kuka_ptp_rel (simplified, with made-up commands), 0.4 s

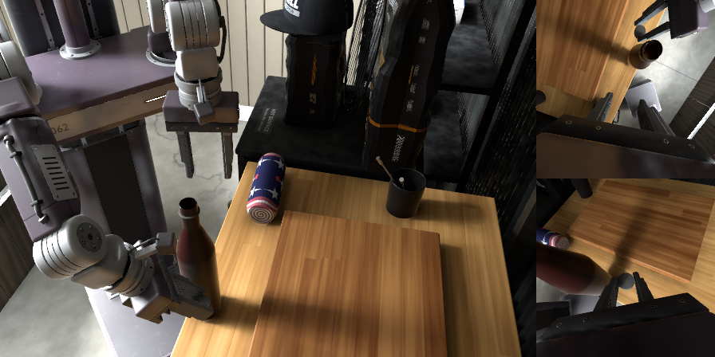R joints -1 68 60 43 54 -109, 577 -32 133, 8 56 -83, 99 -12 1, 32. L joints -17 27 95 0 57 163, 435 71 272, 0 0 -100, -56 -83 0, 55. Torso joints 815. Camera 1013 -172 818, -62 39 -68, 53 85 0

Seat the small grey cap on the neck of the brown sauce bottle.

R: PTP_REL {A1 1.13, A2 -9.73, A3 -0.51, A4 -4.85, A5 11.07, A6 3.11}
R: GRIP(0.0)
